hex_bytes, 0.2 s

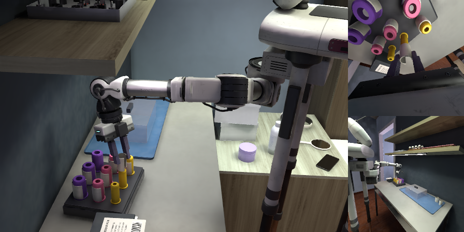R -142 619 903, 22 96 -20, 67 0 74, 30. Base. Camera 1555, 1 46 89, 100 -3 0

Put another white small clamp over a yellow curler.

83D8048BD7FF7FB808CC8800800800
